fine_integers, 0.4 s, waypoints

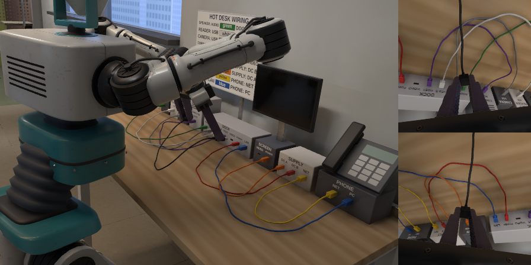R 414 -211 897, 37 -33 -87, 67 74 0, 20. L 536 23 874, 49 9 -87, -17 99 1, 20. Base. Camera -467 -813 1284, 75 57 -34, 63 -78 6
41362,-21058,89682,9515,24681,-2540,1977,53566,2337,87412,-2208,26094,669,1980,0,0,0

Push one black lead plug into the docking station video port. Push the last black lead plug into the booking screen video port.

45638,-26171,86866,5877,25641,-1584,0,57281,-8323,83606,1554,26069,-407,0,2,-4,-4
